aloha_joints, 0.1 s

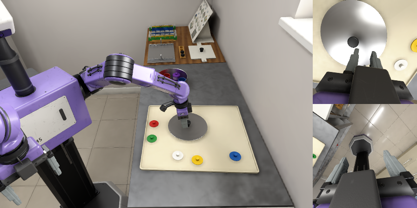R joints 148 39 64 106 97 115 -160, 401 -137 369, 0 0 -100, 0 -100 0, 94. L joints 126 -7 -51 115 85 -49 -36, 389 509 74, 10 10 -99, 67 -75 -1, 32. Torso joints 782. Base. Camera 840 -132 857, -54 54 -64, 74 67 -6
[2.193, -0.131, -0.882, 2.009, 1.483, -0.863, -0.622, 0.34, 2.588, 0.683, 1.124, 1.853, 1.692, 2.003, -2.790, 1.00, 0.782, 0.000, 0.000, 0.000]

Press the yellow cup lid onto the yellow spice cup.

[2.129, -0.205, -0.823, 1.859, 1.420, -0.953, -0.329, 0.34, 2.588, 0.683, 1.125, 1.852, 1.693, 2.004, -2.790, 1.00, 0.781, 0.000, 0.000, 0.000]
